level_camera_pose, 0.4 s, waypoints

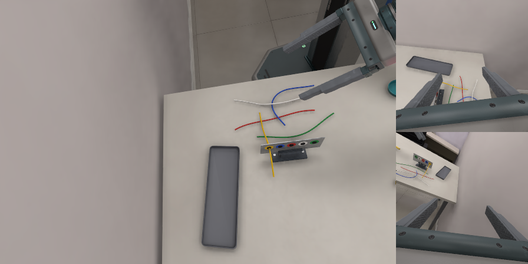R -170 431 863, -17 40 -90, -93 -37 1, 128. L 132 473 376, -81 59 -1, -17 -22 96, 106. Camera 728, -16 87 46, 98 18 0
R457608466483540410407463501128 L533618344419559499483478596106

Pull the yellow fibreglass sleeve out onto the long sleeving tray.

L523629341439578484449477583095
